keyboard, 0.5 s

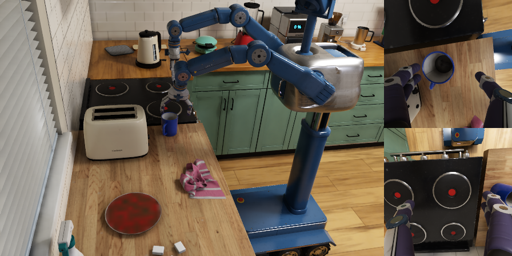R -62 728 1641, 0 100 0, 19 0 -98, 126, tips 0 -75 146, 12 74 147, -12 74 147. L -39 804 1380, -10 97 24, 99 11 0, 106, tips 0 62 145, 12 -60 147, -12 -61 147. Camera 931, 3 54 84, 100 -5 0

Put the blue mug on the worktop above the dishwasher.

L> a12 s8 q5 j2
